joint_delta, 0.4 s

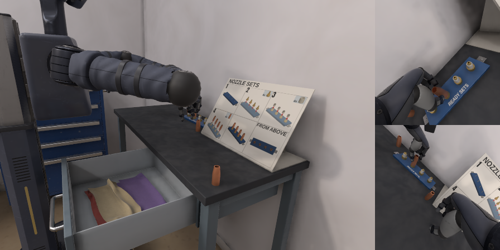R joints 79 50 -82 122 49 -79 68, 514 -153 892, 0 0 -100, 100 10 0, 21, tips 15 22 124, 15 72 126, 7 43 73, -10 40 66, -21 39 60. L joints 95 19 -110 70 75 -44 45, 697 58 859, 0 -1 -100, -96 30 -1, 7, tips 16 -31 124, 17 -62 125, 7 -45 63, -10 -43 56, -22 -42 51. Torso joints 614. Base. Camera 4 -938 1147, 52 80 -30, 84 -54 3

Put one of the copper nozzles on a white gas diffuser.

R500499500497501501499501t500500500i500500500m500500500r500500500l500500500 L493497500493504502488493t503478492i503521492m500500500r499500500l500500500 B500500500
